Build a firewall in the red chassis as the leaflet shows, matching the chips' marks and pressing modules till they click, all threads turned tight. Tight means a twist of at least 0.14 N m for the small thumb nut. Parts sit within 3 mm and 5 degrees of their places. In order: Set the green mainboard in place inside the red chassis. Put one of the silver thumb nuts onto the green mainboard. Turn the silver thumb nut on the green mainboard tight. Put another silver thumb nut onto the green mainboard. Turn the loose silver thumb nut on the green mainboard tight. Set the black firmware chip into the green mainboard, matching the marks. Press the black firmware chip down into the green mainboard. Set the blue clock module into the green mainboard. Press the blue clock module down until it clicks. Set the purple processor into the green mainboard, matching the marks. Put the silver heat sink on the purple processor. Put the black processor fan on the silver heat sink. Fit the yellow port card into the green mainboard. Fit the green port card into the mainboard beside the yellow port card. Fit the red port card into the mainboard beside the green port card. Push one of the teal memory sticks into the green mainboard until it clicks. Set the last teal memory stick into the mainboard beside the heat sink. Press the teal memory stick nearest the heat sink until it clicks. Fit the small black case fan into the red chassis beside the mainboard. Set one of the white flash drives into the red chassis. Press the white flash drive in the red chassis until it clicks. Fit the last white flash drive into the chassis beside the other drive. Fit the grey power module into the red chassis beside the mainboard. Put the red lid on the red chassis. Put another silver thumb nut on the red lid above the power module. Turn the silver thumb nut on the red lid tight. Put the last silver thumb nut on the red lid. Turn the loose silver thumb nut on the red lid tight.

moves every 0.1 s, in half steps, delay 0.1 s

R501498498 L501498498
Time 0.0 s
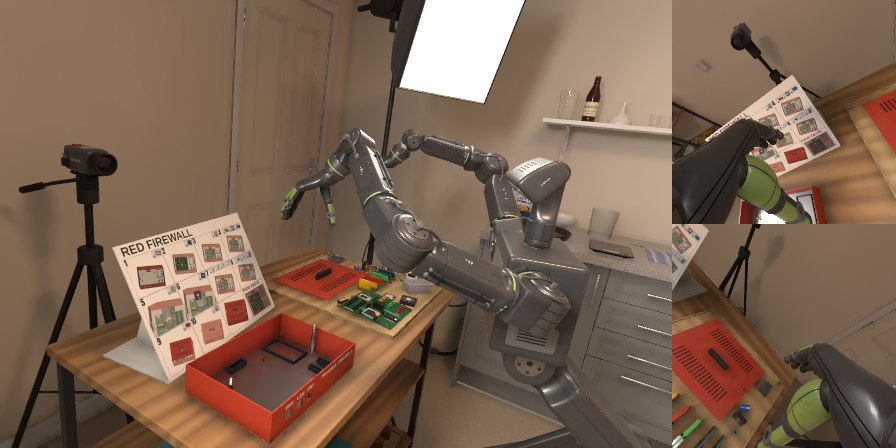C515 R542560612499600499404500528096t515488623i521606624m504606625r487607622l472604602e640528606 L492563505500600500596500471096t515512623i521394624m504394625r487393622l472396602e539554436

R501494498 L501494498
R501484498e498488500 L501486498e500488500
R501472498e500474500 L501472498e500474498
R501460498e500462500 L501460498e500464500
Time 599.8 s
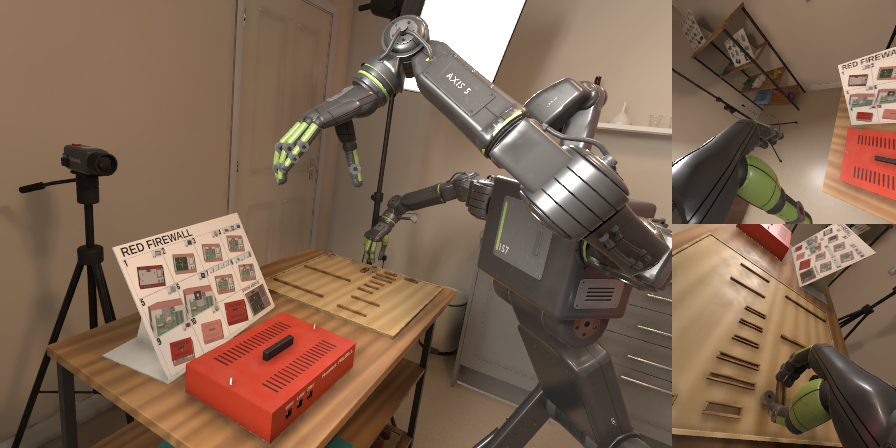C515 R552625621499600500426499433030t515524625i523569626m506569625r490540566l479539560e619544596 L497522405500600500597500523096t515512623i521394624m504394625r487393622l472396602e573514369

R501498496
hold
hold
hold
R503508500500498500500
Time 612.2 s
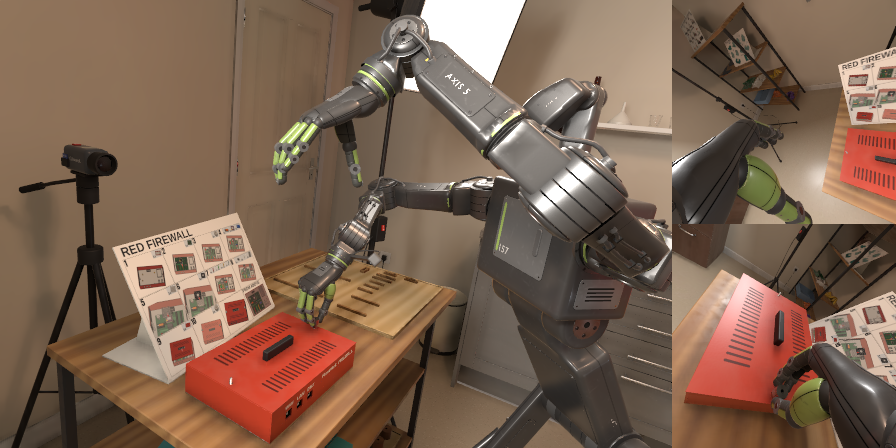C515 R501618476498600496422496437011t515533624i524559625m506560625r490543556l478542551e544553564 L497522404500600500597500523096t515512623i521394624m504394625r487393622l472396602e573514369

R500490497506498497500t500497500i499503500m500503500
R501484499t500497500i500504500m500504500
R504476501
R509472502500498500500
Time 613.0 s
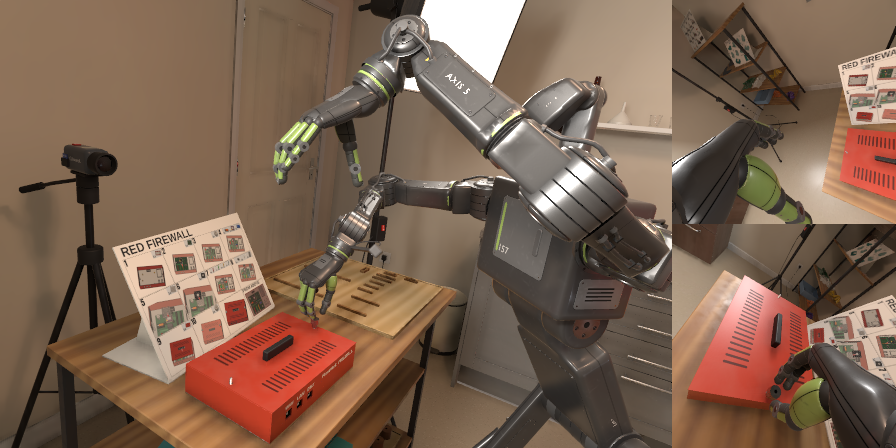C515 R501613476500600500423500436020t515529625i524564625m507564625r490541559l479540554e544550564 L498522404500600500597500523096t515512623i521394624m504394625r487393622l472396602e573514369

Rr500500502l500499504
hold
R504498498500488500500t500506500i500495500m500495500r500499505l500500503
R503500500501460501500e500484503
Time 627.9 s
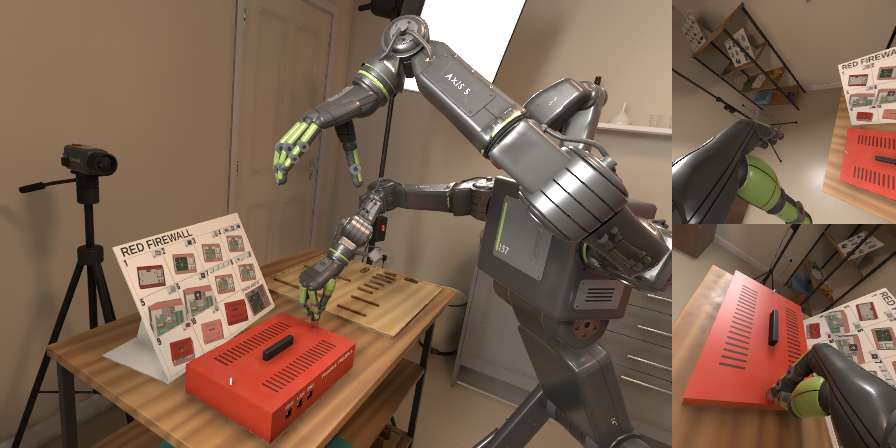C515 R501614476499600500410499457000t513542625i523547624m506550624r490542560l479540555e543556561 L498522404500600500597500523096t515512623i521394624m504394625r487393622l472396602e573514369

R507510495499614499500e461534415
R505510494499612499500e463536404
R507508495500574500500e477526430
R507508495500530500500
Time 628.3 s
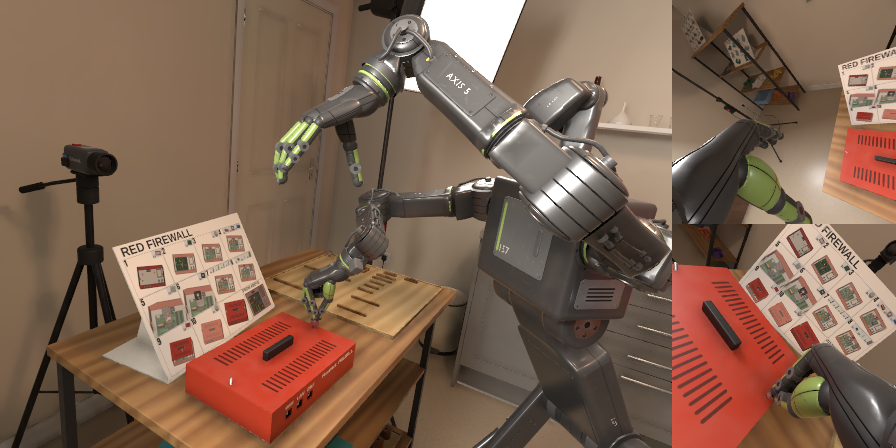C515 R501614476499600500404499528000t513542625i523547624m506550624r490542560l478540554e536561545 L497522404500600500597500523096t515512623i521394624m504394625r487393622l472396602e573514369

hold
hold
R506500497
R506494497499492499500
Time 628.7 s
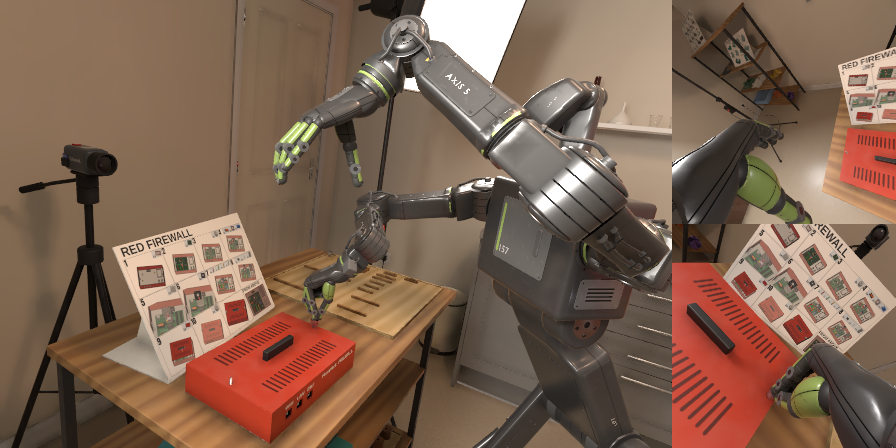C515 R502614476499600501405499530000t513542625i523547624m506550625r490542560l478540554e536561544 L498522404500600500597500523096t515512623i521394624m504394625r487393622l472396602e573514369

R504494498497454500500
R501494501499414501500t502508498
R503496506499396501500l501500501e535466583
R502496504499392501500r500500501
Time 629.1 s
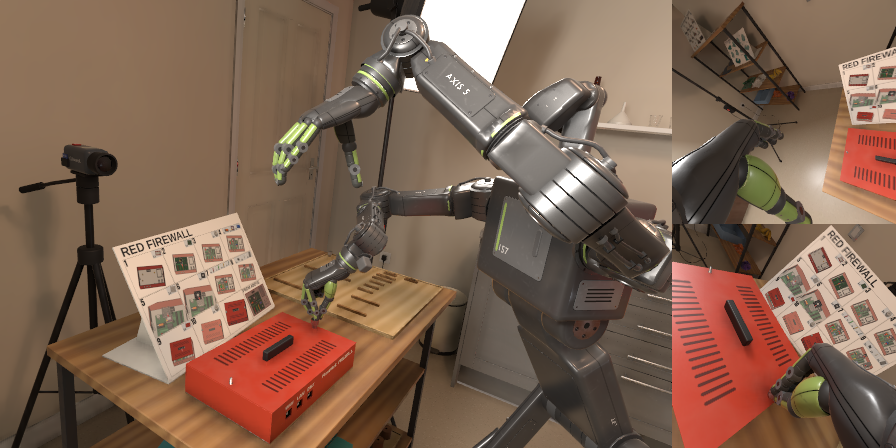C515 R502614476500600501402500478000t513542625i523547625m506550625r490542560l478540554e541557556 L497522404500600500597500523096t515512623i521394624m504394625r487393622l472396602e573514369

R500496503499402501500t502507498i500501500m500498499e528464555
R499496501497414500500r500499502l500500501
R500496500497422500500l500499502
R500496500499430501500
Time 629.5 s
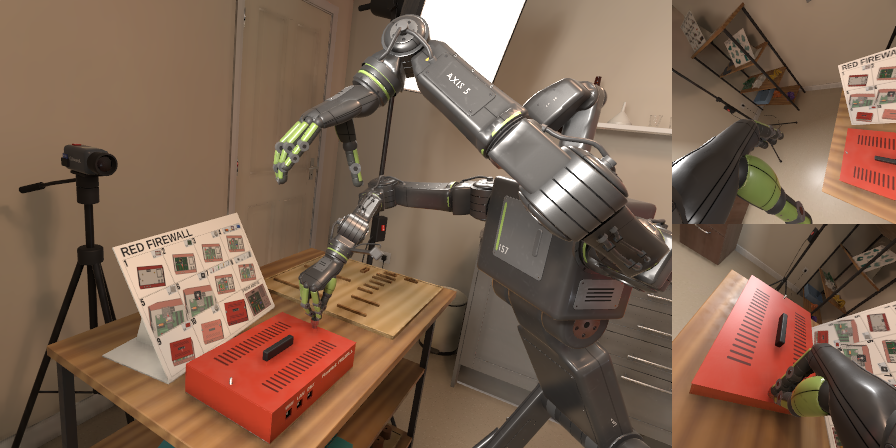C515 R502614476500600501437500422000t513542625i523547625m506550625r490541562l478540556e545551565 L497522404500600500597500523096t515512623i521394624m504394625r487393622l472396602e573514369

R499496501499434501500
R497496500500434500500
R499496499500430500500e485502478
R501496499500426500500
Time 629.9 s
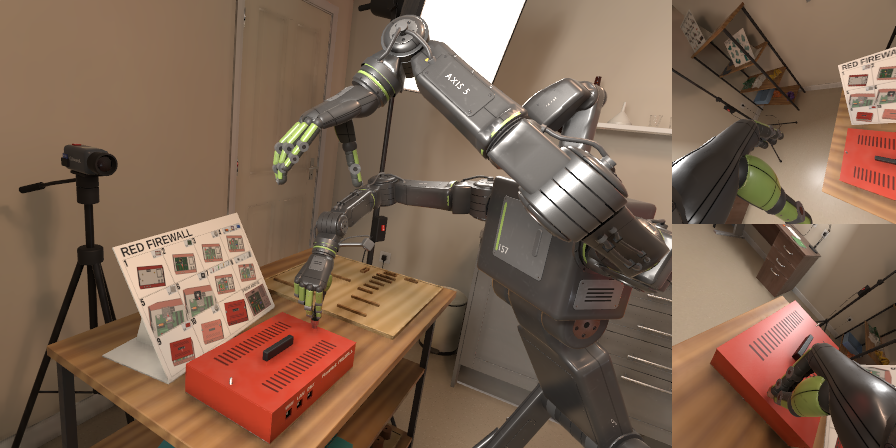C515 R501614476499600500482500402000t513542625i523547625m506550625r490541562l478539557e543550562 L497522405500600500597500523096t515512623i521394624m504394625r487393622l472396602e573514369

R500496497499422501500l501501500
R501498496500410500500
R501498496500398500500e458516413
R501498496500392500500
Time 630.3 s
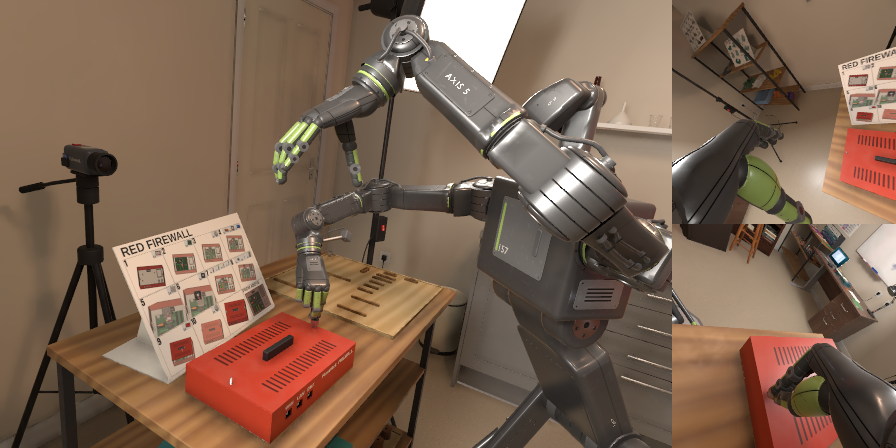C515 R501614476499600499547500412000t513542625i523547625m506550625r490541562l479540556e537554550 L497522405500600500597500523096t515512623i521394624m504394625r487393622l472396602e573514369

R500496497501390501500t502504499i500502500m500499500
R503498497503390500500r500500501l500500501e470492382
R503498497503390500500t501503499i501502501l500499501
R503496497503392503500r500500502
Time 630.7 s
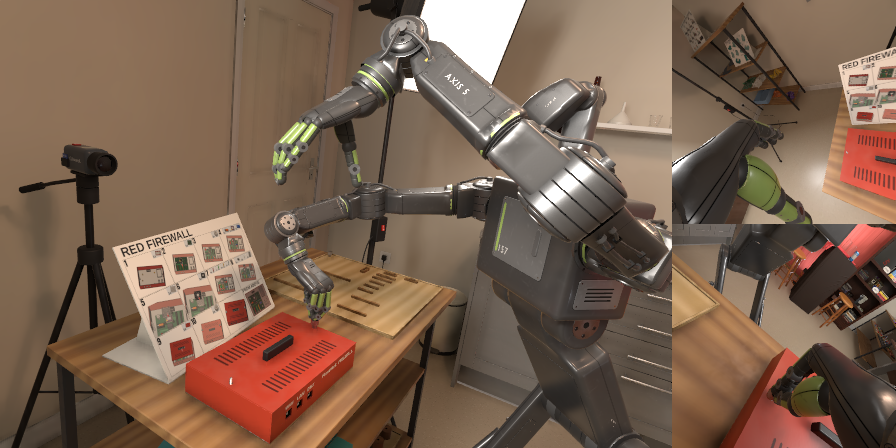C515 R500614475500600498596500474000t513541625i523548625m506551625r490541563l479540557e530554527 L497522404500600500597500523096t515512623i521394624m504394625r487393622l472396602e573514369

R503498497503398503500i501502500
R500506500504436501500
R500512503504484501500
R500512506503544503500e501506520
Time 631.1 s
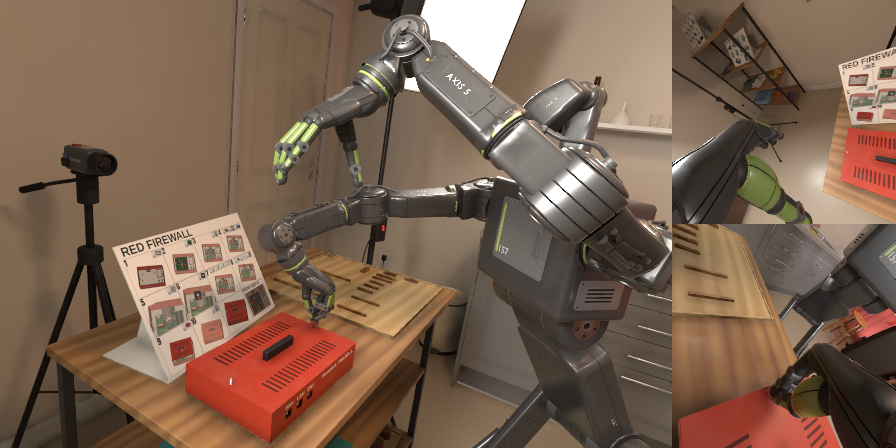C515 R501614474500600499598500520000t514541625i523548625m506550625r490541564l479539558e530553515 L498522404500600500597500523096t515512623i521394624m504394625r487393622l472396602e573514369

R499512507500592503500t501507498i500501500m500498500e501510564
R500512508500614500500t502509497i500500499m500498499r500500499e510518596
R500512508500618500500r500500498l500501499
R502512510501620501500i500501500
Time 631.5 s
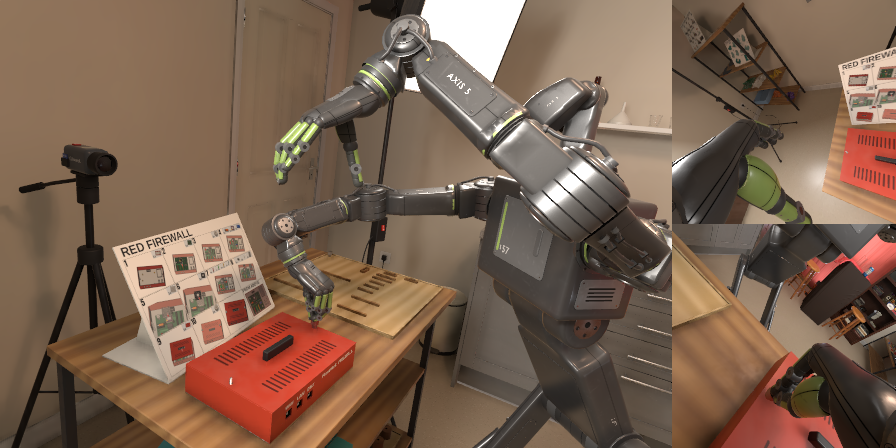C515 R500614475499600498585500447000t513541625i523547624m506550624r490541563l478539557e532555534 L498522404500600500597500523096t515512623i521394624m504394625r487393622l472396602e573514369

R505510510503618500500l500501498
R505510510501612499500r500500499e541496603
R505510507500606500500t503510497i500500499m500497499r500501498l501500498e541484589
R506510505500594500500r500501498
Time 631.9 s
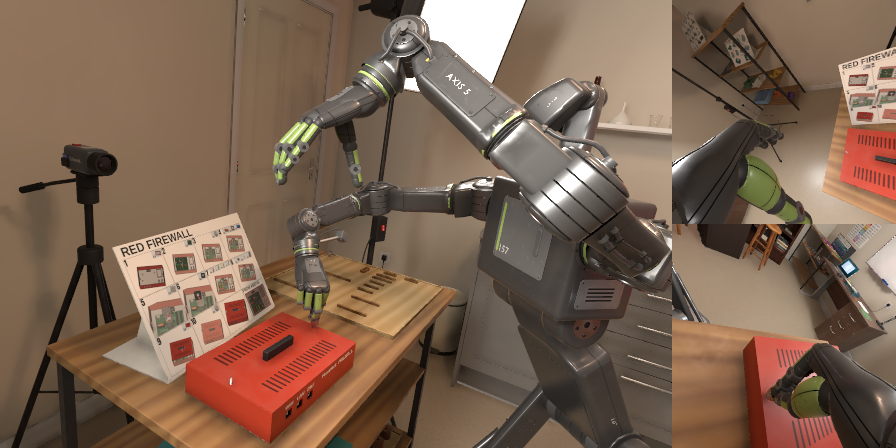C515 R500614475499600500519500402000t513542625i523547624m506550624r490541561l478540555e540554556 L498522404500600500597500523096t515512623i521394624m504394625r487393622l472396602e573514369

R507510504499580499500r500501498l501500498
R507510504499572499500
R510510504500568500500i500501500
R510510504500566500500t503509498e510506512
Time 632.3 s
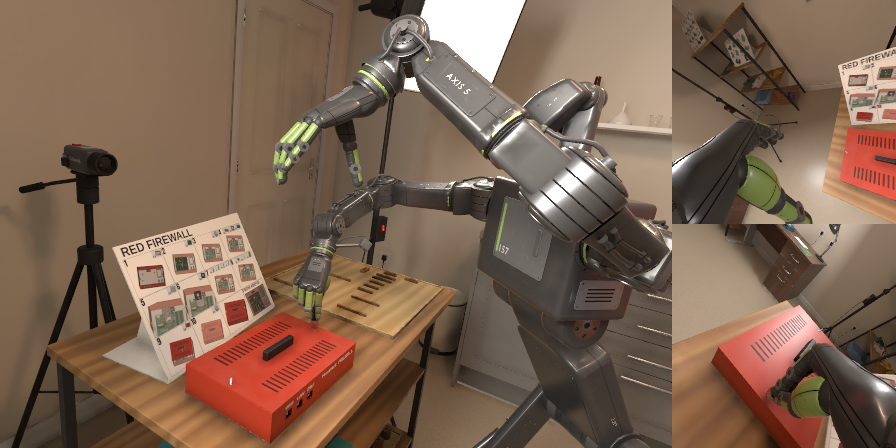C515 R500614476498600500464499407000t513542625i523546624m506550624r490542560l479540554e544550564 L497522404500600500597500523096t515512623i521394624m504394625r487393622l472396602e573514369

R510510501500566497500l500500501e509520508
R510510501500568497500
R511510500500576500500t502507498i500501500m500498500r500500501
R510510498500586500500t502506498r500499502l500500501
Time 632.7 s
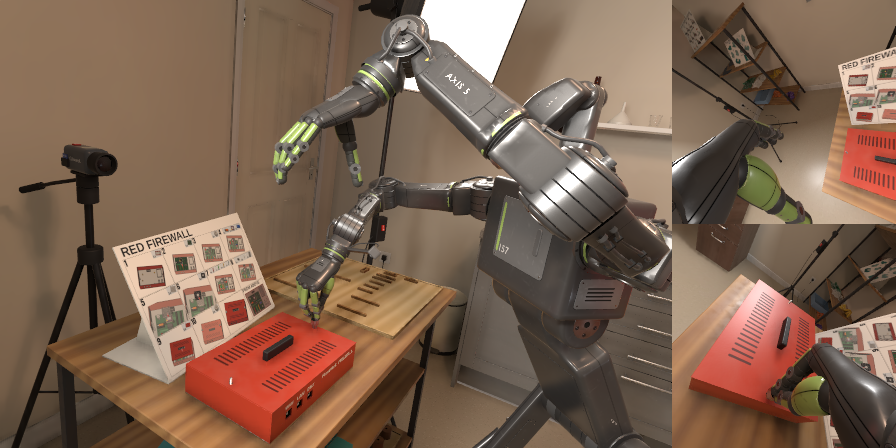C515 R501614476499600500423499437000t513542625i523547625m506550624r490542560l478540554e545554564 L497522404500600500597500523096t515512623i521394624m504394625r487393622l472396602e573514369

R508510497499596499500l501500502
R507510495499606499500t502507498e464530429
R507510495499614499500
R505510494499616499500m500498500
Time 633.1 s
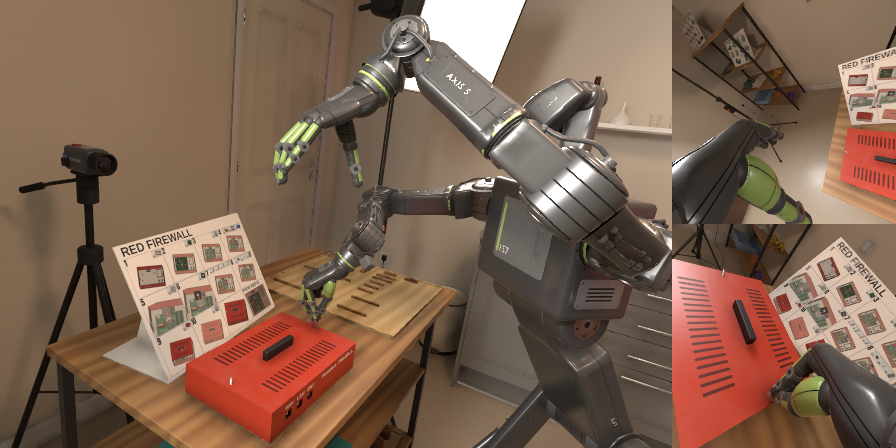C515 R501615476499600500400499509000t513542625i523547624m506550624r490541562l479540556e538560550 L498522404500600500597500523096t515512623i521394624m504394625r487393622l472396602e573514369

R507506493499602501500
R505500494499560501500
R504494496500506500500e495494490
R503494500500446500500t502507498e508476545
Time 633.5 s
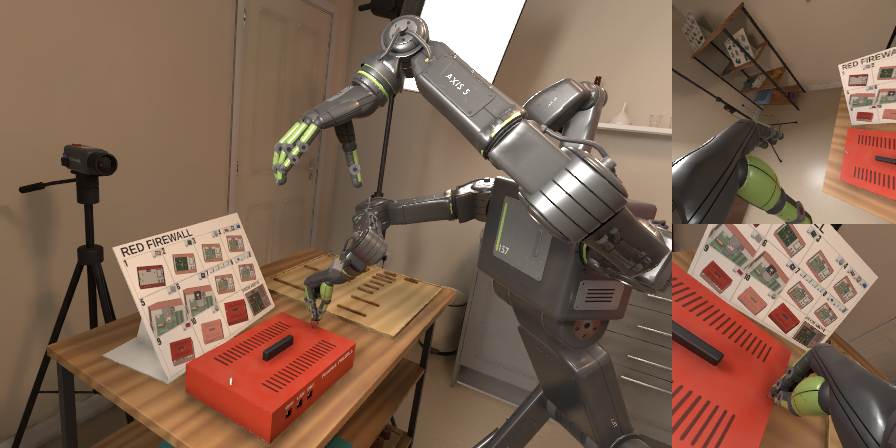C515 R502614475500600500414500550000t513542625i523547625m506550625r490541562l479540556e535564538 L497522404500600500597500523096t515512623i521394624m504394625r487393622l472396602e573514369

R503496503499402501500t502506498i500501500m500498499r500500501
R503496506499386501500l500499501
R503496506499384501500r500500501
R503496503499386501500t502508498
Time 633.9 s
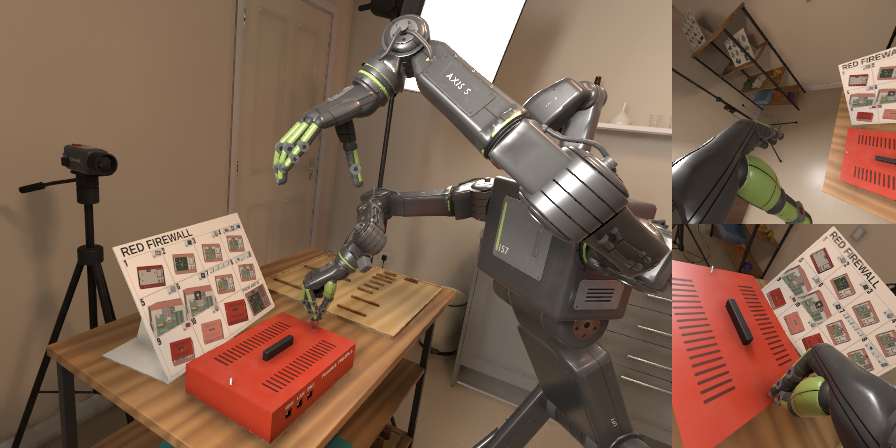C515 R502614476500600501403500475000t513541625i523547625m506550625r490541563l479539557e542559557 L498522404500600500597500523096t515512623i521394624m504394625r487393622l472396602e573514369

R501496501499394501500e522442553
R500496500497412500500m500498499l500500499e505426527
R499494499497432500500t502507498r500500499e498432509
R499494499497440500500e493448496
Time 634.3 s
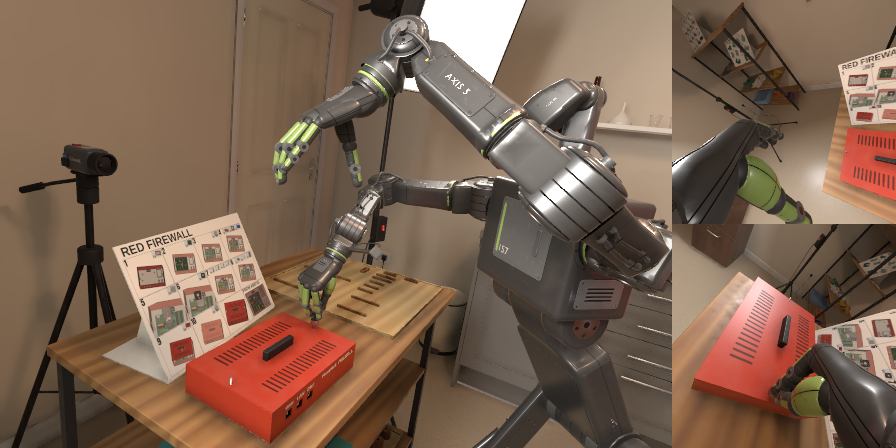C515 R502614476500600501439501421000t513541625i523547625m506550625r490541563l478539557e544546564 L497522404500600500597500523096t515512623i521394624m504394625r487393622l472396602e573514369

R499496501497442500500t502506498r499500500
R499498501499442501500r500500501l501500501
R501496499499440501500t502507498
R503496497500438500500
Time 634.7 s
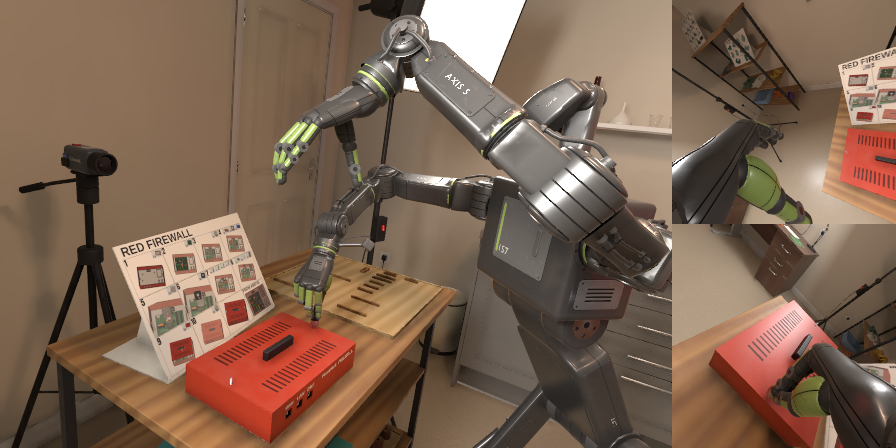C515 R501614476499600500479500402000t513541625i523547625m506550625r490541563l479539557e542545562 L497522404500600500597500523096t515512623i521394624m504394625r487393622l472396602e573514369

R501498499500432500500t502508498
R501498499500418500500r500500499l500500499e474524452
R500498497500404500500t502506498
R498496496500392500500t502503499i501502501m500499500r499500500l500501500
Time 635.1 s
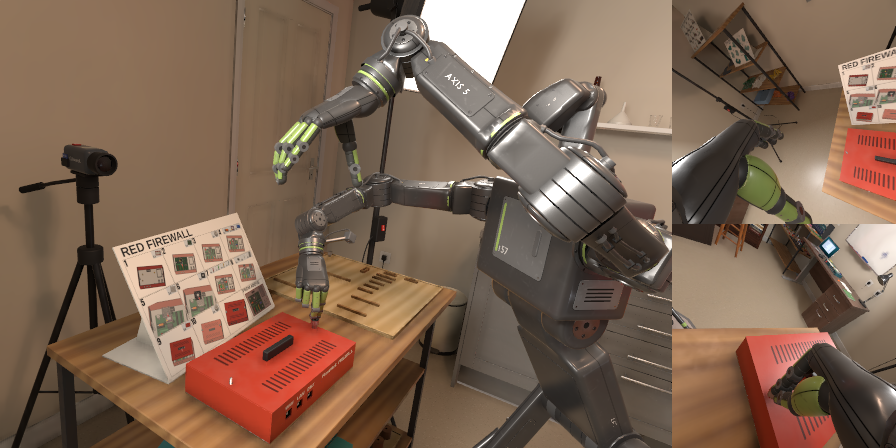C515 R500614476499600499537500407000t513542625i523547625m506550625r490541563l479539556e537550552 L497522404500600500597500523096t515512623i521394624m504394625r487393622l472396602e573514369

R501498496501386501500r500500501l500500501e460510387
R501498496501384501500t501504499r500500502
R501498496501384501500l500500501
R504498496504382501500e483494376
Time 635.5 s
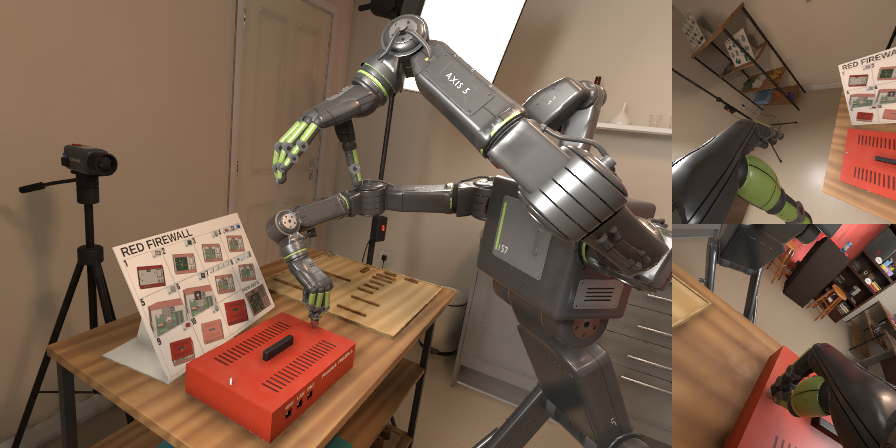C515 R500614475500600498595499467000t514542625i524550626m506551626r490540564l479539558e530552528 L497522404500600500597500523096t515512623i521394624m504394625r487393622l472396602e573514369

R504496498504388501500
R503496500504426501500t501503499
hold
Rl501500501
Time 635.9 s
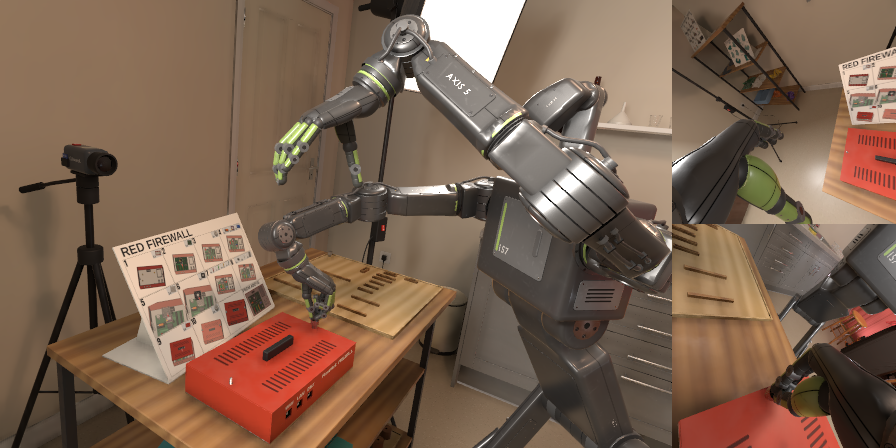C515 R501614474500600499598500521000t514542625i524550626m506551626r490541564l478540558e530551515 L498522404500600500597500523096t515512623i521394624m504394625r487393622l472396602e573514369

hold
R500498503
hold
hold
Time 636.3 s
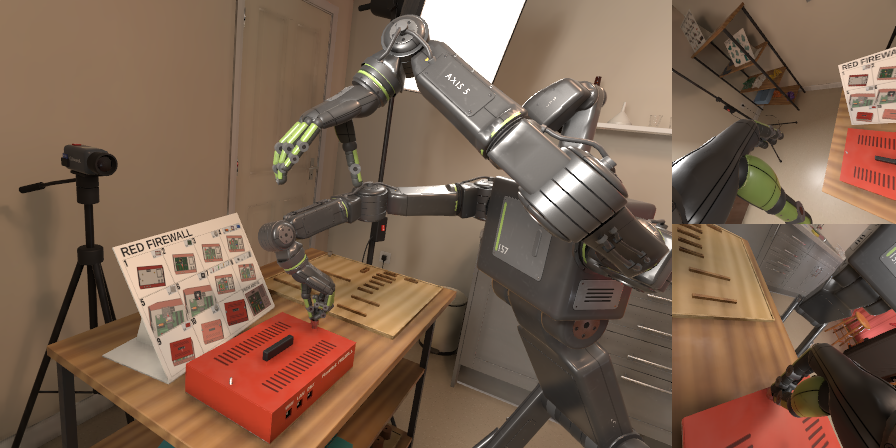C515 R500614475500600500598500521000t514542625i524550626m506551626r490541564l479540559e530551515 L497522404500600500597500523096t515512623i521394624m504394625r487393622l472396602e573514369

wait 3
Rt501504499
R503502500t500503499
R504510501
R504512501499524501500
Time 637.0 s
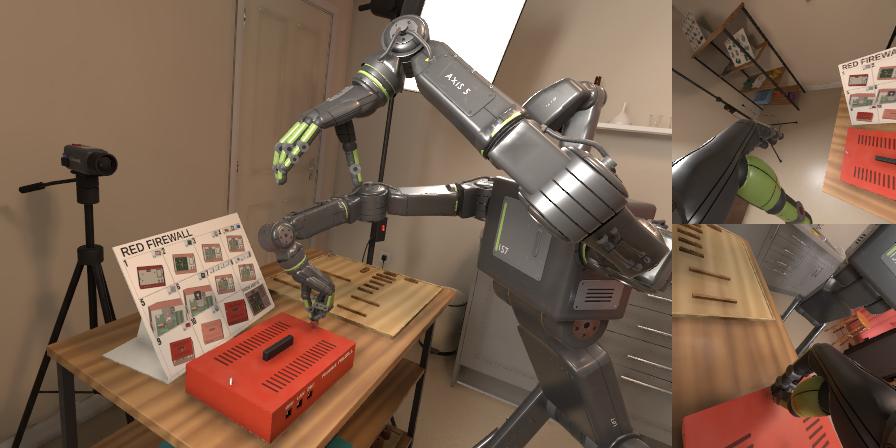C515 R500614475500600500598500521000t514541625i524549625m506550625r490541564l479540559e530551515 L498522404500600500597500523096t515512623i521394624m504394625r487393622l472396602e573514369

R503512503499568501500e500510544
R502512504497602500500t501507498i499499499m500498499l500500499e505510580
R502512504499612499500t502509497i499499499m500497499r500500499e511512597
R502512504499614499500r500500498l500500498e520512608
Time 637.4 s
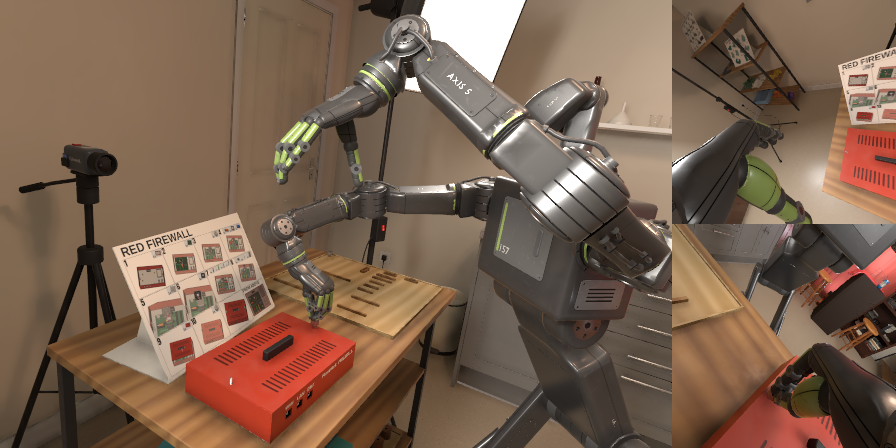C515 R501614475499600500591500459000t514542625i523548625m506550625r490540564l479540558e531552530 L498522404500600500597500523096t515512623i521394624m504394625r487393622l472396602e573514369

R502512504499614501500t502511496i499498499m499496498r500500497l500500498e529508613
R503512503499614501500t502512496i499497499r500500497l500500498e536500609
R503512503500612500500m499495498r500500497l500500498e539490596
R503512503499602499500t502513496i499495499r500500497l501501498e537482578
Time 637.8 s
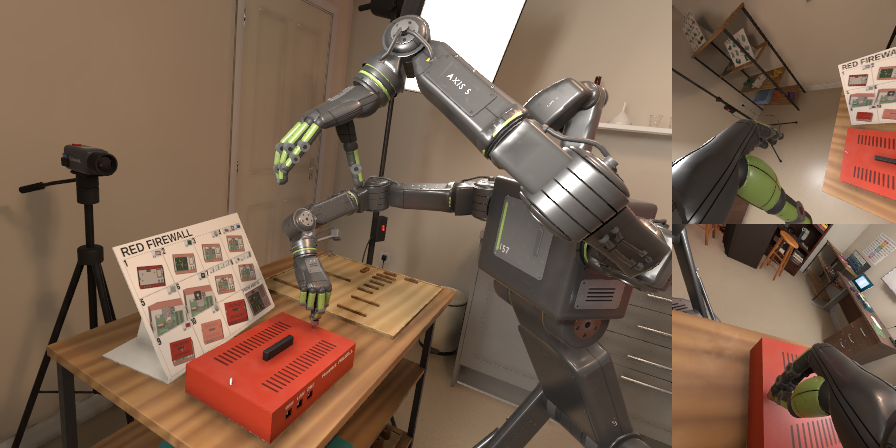C515 R501614476499600500530500405000t514542624i523548625m506550625r490540561l479540556e538550553 L498522404500600500597500523096t515512623i521394624m504394625r487393622l472396602e573514369

R503512503497584500500l501501498e525472550
R503512503500570500500r500501497l501501498e517468532
R504512504500564500500m500495498l500500498e509464519
R504512504500560500500t502506498i500501500m500498499r499501500l500500499e506464511
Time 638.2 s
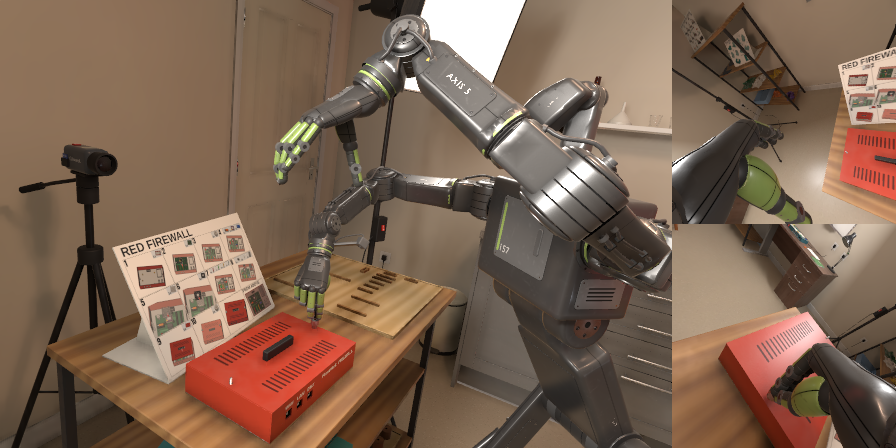C515 R501614476499600500475499403000t514542625i523546624m506550625r490541558l479541553e542542561 L498522404500600500597500523096t515512623i521394624m504394625r487393622l472396602e573514369

R506512503501556499500t502505498i500502500m500499500r499500503l500499502e503492508
R507512501500556497500t502507498m500498499r500500504l500499503e506520508 Le500498500
R506512503499556499500t502510497i499499500m500497499r500500502e507544510 Le499500501
R507512501501566499500t502513495i499498499m500496498r500501499l500501499e507570504
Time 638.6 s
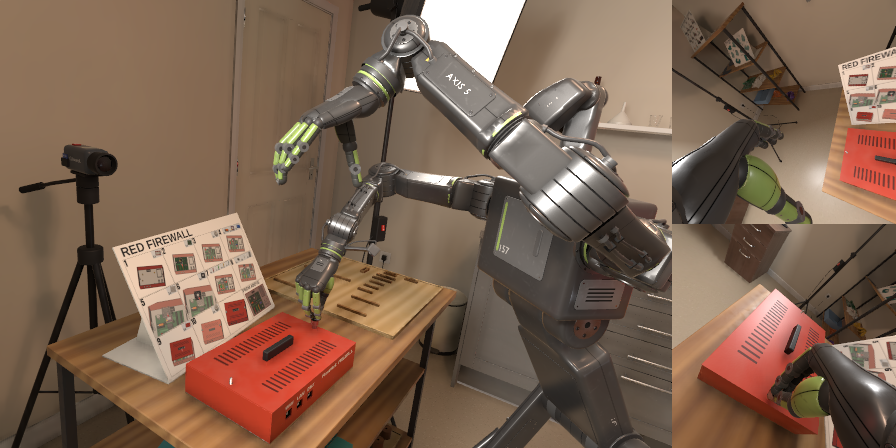C515 R501614476499600499438498421000t514542625i523547624m506550625r490541561l478540555e543544563 L497522404500600500597500523096t515512623i521394624m504394625r487393622l472396602e573514369

R506512500501584499500t502511496r500501497e501582487
R506512500500598500500t502509497i500499499m500497499
R506510500500606500500t502512496i499498499m500496498l501500499
R504510498501610499500t502513496i499497499m499495498r500501498l500500498e463538417
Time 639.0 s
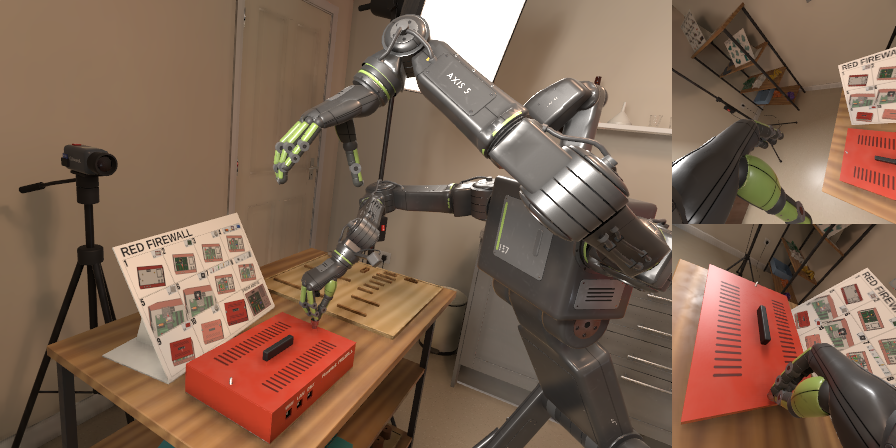C515 R501615475498600499402498478000t514542624i523548624m506550624r490542558l478541553e541557557 L498522404500600500597500523096t515512623i521394624m504394625r487393622l472396602e573514369

R504510498500614497500l500501498e460526401
R504506498501598499500t502512496e468516411
R506498500501554499500t502511496i499498499m500496498
R504494501500498500500t502510496
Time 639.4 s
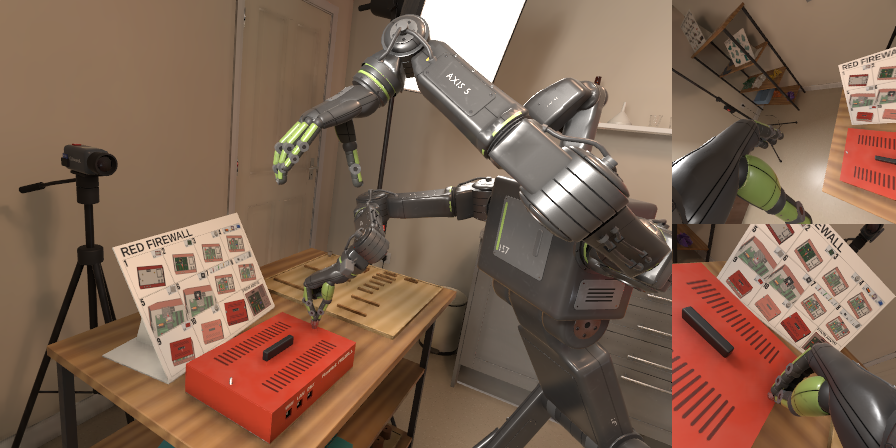C515 R502614475499600500409499541000t514543624i523548625m506550625r490543557l478542552e535560541 L497522404500600500597500523096t515512623i521394624m504394625r487393622l472396602e573514369

R503494503500440500500m500496498
R503496506500400500500t502511496m500495498
R503496506501386501500t502512496m500494498
R503496506501388501500
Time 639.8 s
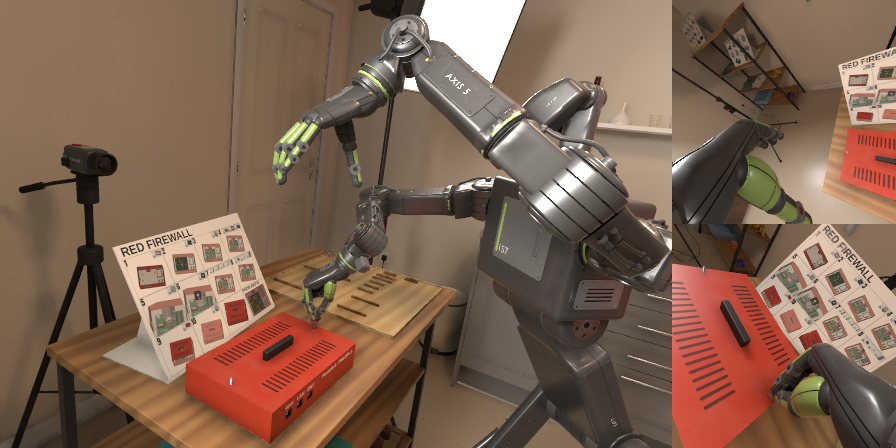C515 R502614476500600500402500481000t514543624i523549625m506551625r490543557l478542552e540557556 L498522404500600500597500523096t515512623i521394624m504394625r487393622l472396602e573514369

R500496503499402501500t502510497m499495498
R499498501497414500500t502509497i499497499m499496498
R500498500499420499500t501506498i500498500m500497499
R500496500500428500500t501503499i500499500m500498499r500499502l501499502
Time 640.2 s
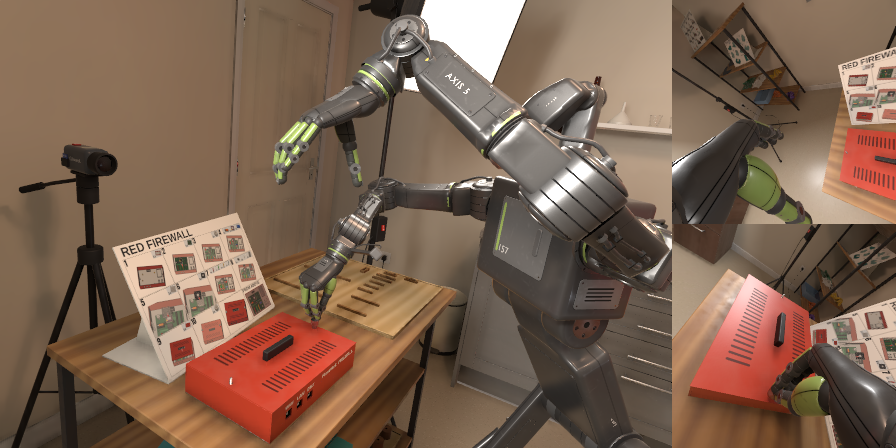C515 R502614476500600501435500424000t514543624i523550625m506551625r490543557l478542552e545552565 L497522404500600500597500523096t515512623i521394624m504394625r487393622l472396602e573514369

R499496501499432501500t501502499i500499500m500499500r500499504l501498503
R497496500499434501500t501501499i500500499m499500500r500498505l501498504
R499496499500430500500t501503499r500499505l500499504
R501498499500426500500m500499499e479508467
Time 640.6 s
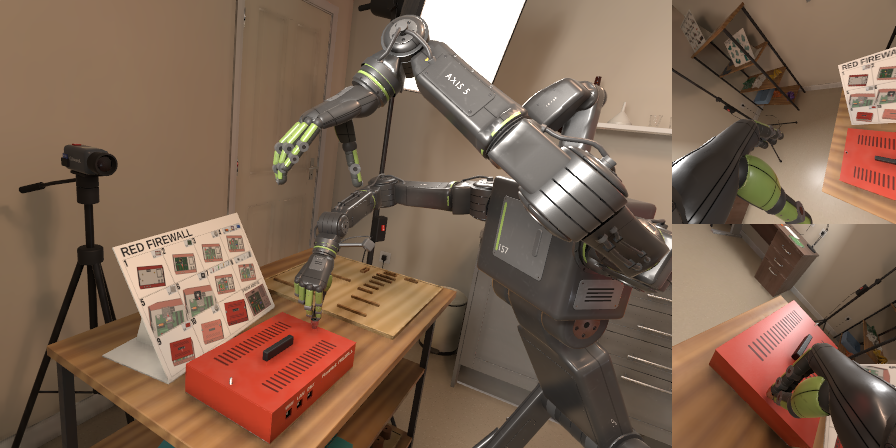C515 R501614476499600500481500402000t514541625i523548625m506551626r490541562l479540556e544552563 L497522404500600500597500523096t515512623i521394624m504394625r487393622l472396602e573514369

R501498499500422500500
R500498497500410500500
R501498496500394500500
R501498496500386500500e454508390
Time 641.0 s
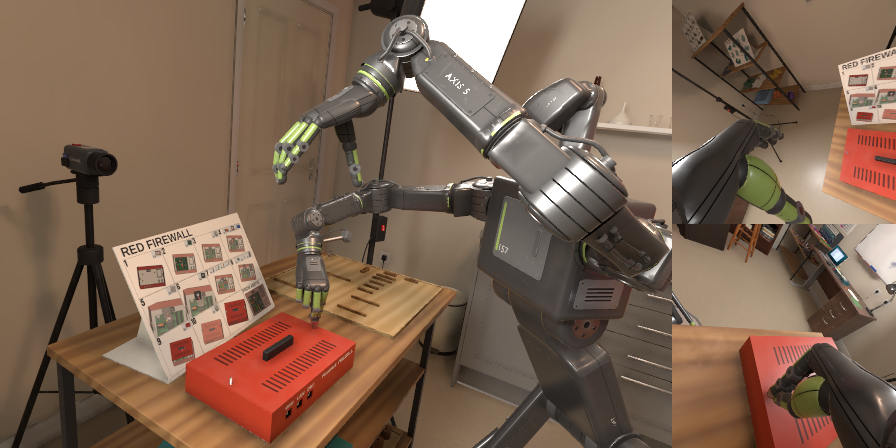C515 R500614476499600499546500411000t514541625i523548625m506551625r490541563l478540557e537555550 L497522404500600500597500523096t515512623i521394624m504394625r487393622l472396602e573514369

R501498496501384501500
R501496496501382501500t501504498
R503496497503382500500e478488374
R503498497504382501500
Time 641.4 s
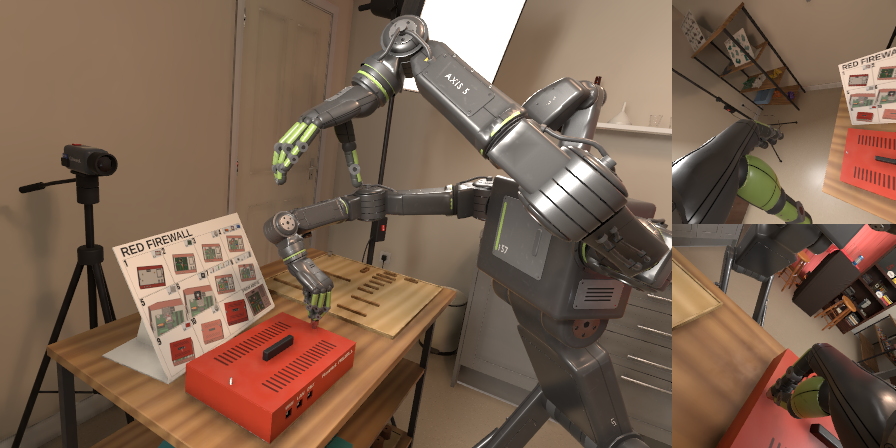C515 R500614475500600498598499478000t514541624i523548625m506551625r490541563l478540557e530554525 L497522404500600500597500523096t515512623i521394624m504394625r487393622l472396602e573514369

R503498497503386503500m500498499
R504504498504422501500t501505498i501502500r500500499l501500499
R501510501504472501500r500500498
R500512506501532501500l500500498e500506506
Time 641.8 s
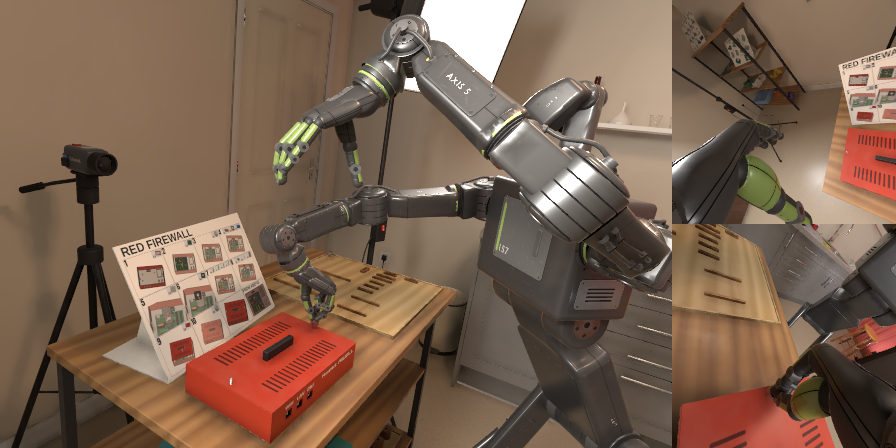C515 R501614474501600499594500533000t514541624i523547625m506550624r490541563l479540557e530553513 L498522404500600500597500523096t515512623i521394624m504394625r487393622l472396602e573514369

R499510507500584503500r500500498e501508550
R499510507501612501500t502509498i500502500m500497500
R500510508501618501500t502514496i500499499m500496498r500501498l500501498
R500510508500618500500i499498499r500500497l501501498
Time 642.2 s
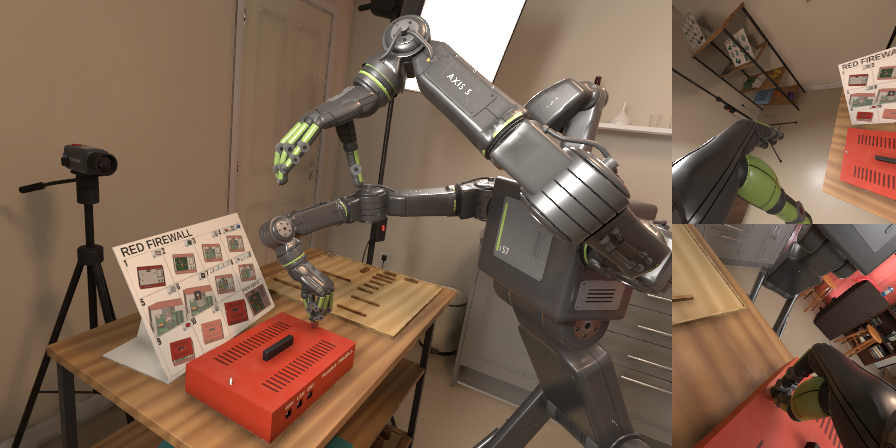C515 R500615475499600499593500463000t514541624i523546624m506549624r490541561l478540555e531555529 L498522404500600500597500523096t515512623i521394624m504394625r487393622l472396602e573514369

R502510510500620500500r500500497l501501498
R505510510500620500500r499501497l500501498
R506510508500618500500t502508498i500501500m500498500r499501499l500500499e544494606
R507510507499604499500t503509498m500497500r500501501l500500501
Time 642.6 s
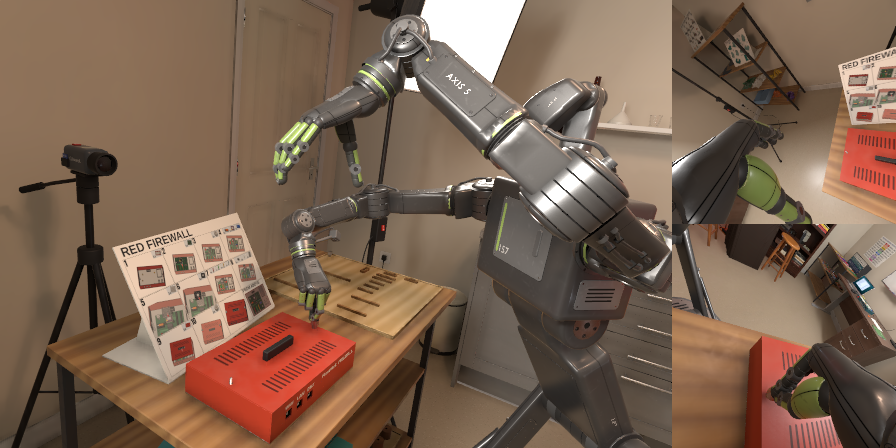C515 R500615475499600499531500405000t513542624i523546624m506550624r490542557l478541552e539556553 L498522404500600500597500523096t515512623i521394624m504394625r487393622l472396602e573514369

R506510505499586499500r500500502
R507510504501578499500t502508498i500501500m500498500
R507510504501572499500t502506498i500502500m500499500r500499502l500499502
R509510502499568499500t502505498r500499503l501499503e511476521
